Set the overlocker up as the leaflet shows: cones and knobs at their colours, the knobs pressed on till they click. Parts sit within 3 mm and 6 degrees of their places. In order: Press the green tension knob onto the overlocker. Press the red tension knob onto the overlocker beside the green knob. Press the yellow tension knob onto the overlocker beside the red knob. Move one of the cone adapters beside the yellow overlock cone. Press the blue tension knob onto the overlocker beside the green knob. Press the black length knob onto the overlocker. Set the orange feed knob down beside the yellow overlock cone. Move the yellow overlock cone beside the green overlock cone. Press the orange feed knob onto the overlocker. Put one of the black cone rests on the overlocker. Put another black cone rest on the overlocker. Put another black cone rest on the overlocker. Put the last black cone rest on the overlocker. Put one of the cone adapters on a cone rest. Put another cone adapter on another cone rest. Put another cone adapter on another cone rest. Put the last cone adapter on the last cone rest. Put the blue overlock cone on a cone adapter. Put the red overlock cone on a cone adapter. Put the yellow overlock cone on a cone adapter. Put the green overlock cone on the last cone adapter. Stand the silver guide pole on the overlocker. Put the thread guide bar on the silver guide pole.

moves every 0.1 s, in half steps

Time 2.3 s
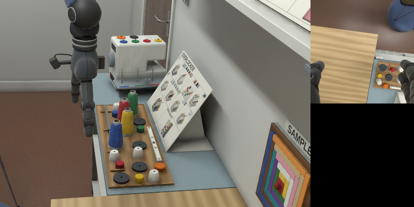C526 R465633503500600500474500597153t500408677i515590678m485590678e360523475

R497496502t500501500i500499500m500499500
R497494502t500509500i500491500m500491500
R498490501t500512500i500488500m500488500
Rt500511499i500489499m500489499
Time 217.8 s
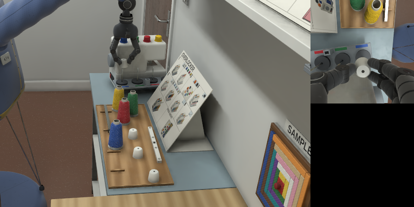C526 R480677718500600500401500487022t500476676i515520677m485522678e444564617

hold
R498498501500502500500
R498498501
R498498501500500500500
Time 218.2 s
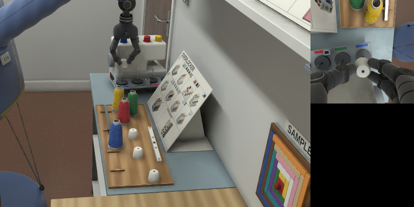C526 R480677718500600500401500488022t500476676i515520677m485522678e444565617

hold
R497500502
R495504504
R494506505
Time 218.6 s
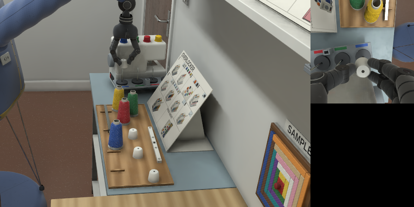C526 R480678718500600500401500487022t500476676i515520677m485522678e444565617

R494506505
R495506504
R497508502
R498510501
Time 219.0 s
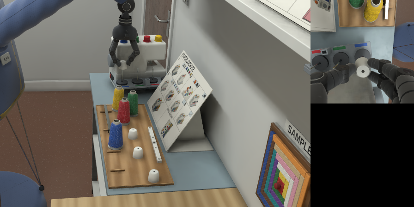C526 R479680718500600500401500487022t500476676i515520677m485522678e445566617

R498510501e502504503
hold
hold
hold
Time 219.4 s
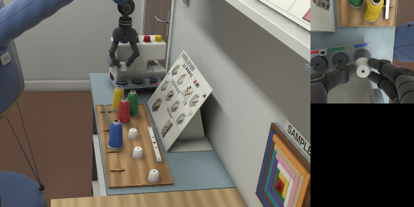C526 R479681718500600500401500487022t500476676i515520677m485522678e445566618

R498514501
R498530501
R500540503
R498540504
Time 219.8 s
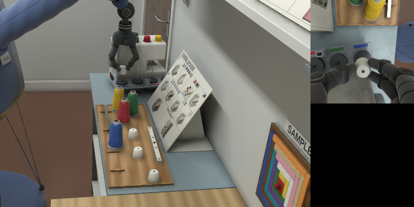C526 R479687718500600500401500487022t500476676i515520677m485522678e448569618

R497540502
R498536501
R498528501
R498516501
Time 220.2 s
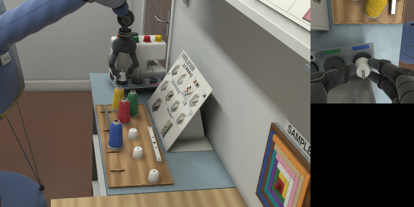C526 R479695719500600500401500487022t500476676i515520677m485522678e451574619

R498508501
hold
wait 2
Rt500506498i500497499m500494498
Rt500499500i500499500m500499500
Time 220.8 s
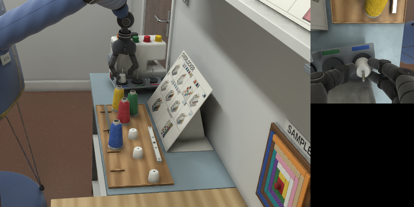C526 R479696719500600500401500487023t500476676i515520678m485522678e452575619

Rt500498500i500502500m500501500
Rt500497500i500503500m500503500
Rt500497500i500504500m500504500
Rt500496500i500507500m500505500
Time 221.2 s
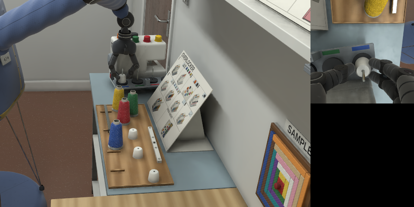C526 R480696719500600500401500487029t500473676i515523678m485525678e452575619

hold
hold
hold
hold
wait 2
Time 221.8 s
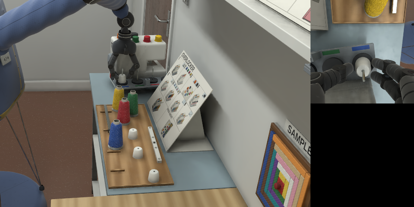C526 R480696719500600500401500487037t500470676i515529678m485529678e452575619

R497488500
R499472498e490484497
R502458480e481474482
R507450454
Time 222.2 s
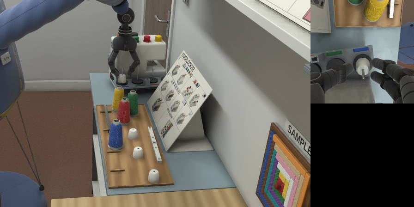C526 R480690715500600500401500487037t500470676i515529678m485529678e449571617

R513454429
R515466409
R519478401e473492420
R519486398e471494421
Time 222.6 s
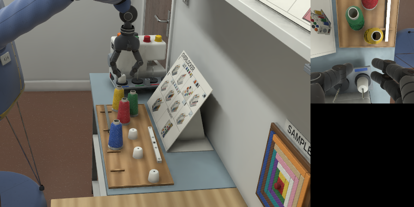C526 R484684695500600501401500487037t500470676i515529678m485529678e443568600

R518490397
R518494397497498500500
R520498396
R518500397e469508428
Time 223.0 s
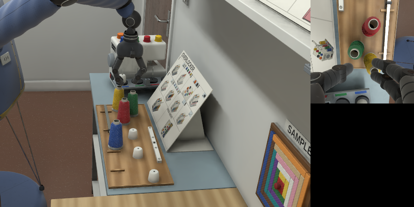C526 R488683672500600500401500486037t500470676i515529678m485529678e436569582

R518500397e466506430
R518498397e467508432
R518498397e468512434
R518500397497498500500e466512438
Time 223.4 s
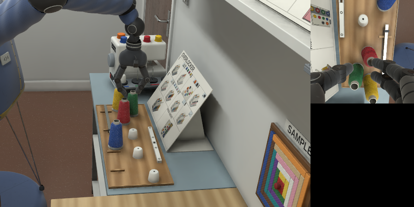C526 R492684649500600500401500486037t500470676i515529678m485529678e428570567

R518500397e466514440
R518498397e465514443
R518500397e467516445
R520500396e468516449
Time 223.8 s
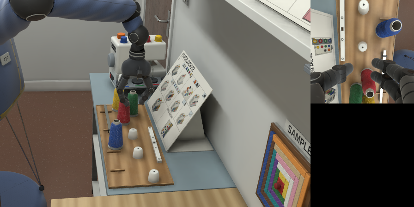C526 R496685626500600500401500485037t500470676i515529678m485529678e420573554

R518504397500498500500e470518452
R519508398e473520455
R518518400e478524459
R517528402
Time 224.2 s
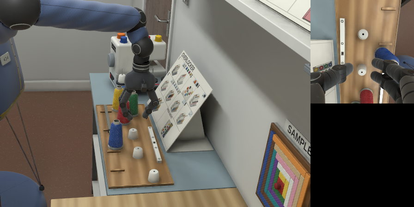C526 R500688604500600501401500484037t500470676i515529678m485529678e413577544

R516544411
R513560426
R508566448
R503558475e510530487
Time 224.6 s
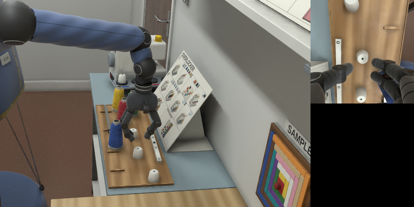C526 R503699590499600501401500485037t500470676i515529678m485529678e412585536

R499540493
hold
R498500501499498498500
hold
